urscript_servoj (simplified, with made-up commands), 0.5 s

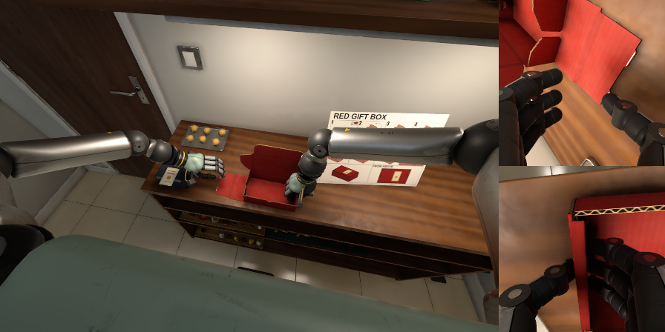R joints 86 24 -114 99 -64 -12 75, 485 -106 34, 6 0 -100, 2 100 0, 3, tips 0 -11 142, 23 11 145, 0 10 145, -23 10 145. L joints 64 68 -96 102 -28 15 48, 502 222 66, 22 -67 -71, -22 67 -71, 40, tips 0 30 145, 23 -28 147, 0 -28 146, -23 -28 146. Torso joints 841. Base. Head 11 55. Camera 124 15 707, 56 11 -82, 19 -98 0
right: servoj([1.4926, 0.4195, -1.9967, 1.7363, -1.1120, -0.2077, 1.3152])
right: rq_move(248)
right: set_thumb([0.000, -0.011, 0.142])
right: set_index([0.023, 0.011, 0.145])
right: set_middle([0.000, 0.010, 0.145])
right: set_ring([-0.023, 0.010, 0.145])
left: servoj([1.1124, 1.1830, -1.6802, 1.7756, -0.4911, 0.2665, 0.8423])
left: rq_move(174)
left: set_thumb([0.000, 0.030, 0.145])
left: set_index([0.023, -0.028, 0.147])
left: set_middle([0.000, -0.028, 0.146])
left: set_ring([-0.023, -0.028, 0.146])
set_torso([0.841])
set_base([0.000, 0.000, 0.0000])
set_head([0.1910, 0.9591])

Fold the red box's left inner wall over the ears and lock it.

right: servoj([1.4813, 0.4111, -2.0027, 1.7194, -1.1053, -0.2076, 1.3113])
right: rq_move(255)
right: set_thumb([0.000, 0.013, 0.129])
right: set_index([0.023, 0.001, 0.141])
right: set_middle([0.000, -0.003, 0.140])
right: set_ring([-0.023, -0.004, 0.140])
left: servoj([1.0941, 1.1674, -1.6833, 1.7536, -0.4756, 0.2669, 0.8330])
left: rq_move(173)
left: set_thumb([0.000, 0.029, 0.144])
left: set_index([0.023, -0.028, 0.146])
left: set_ring([-0.023, -0.028, 0.147])
set_head([0.1889, 0.9570])
